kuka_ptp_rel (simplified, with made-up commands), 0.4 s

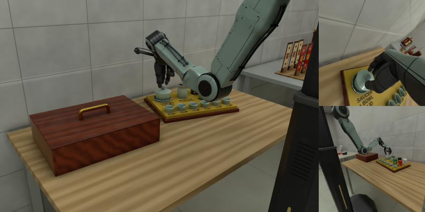R joints 3 19 95 -35 -94 56, 644 -143 123, 2 -4 -100, 37 -93 4, 32, tips 19 29 149, 31 80 150, 8 81 150, -14 51 74. Torso joints 697. Base. Camera -281 771 555, 66 -64 -40, -69 -73 3

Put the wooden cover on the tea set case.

PTP_REL {A1 -7.97, A2 -2.71, A3 9.19, A4 -0.22, A5 -4.86, A6 -4.44}
GRIP(31.1)
SET_thumb({thumb_x -0.5, thumb_y 0.9, thumb_z 0.0})
SET_index({index_x -1.0, index_y -0.2, index_z 0.0})
SET_ring({ring_x 0.0, ring_y -1.9, ring_z 4.2})
